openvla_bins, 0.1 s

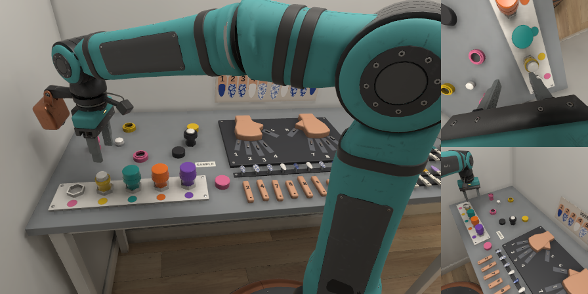R -292 5 690, -5 81 58, -4 58 -81, 59. Camera 527, 5 -81 -59

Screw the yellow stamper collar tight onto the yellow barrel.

126 115 145 129 107 113 138
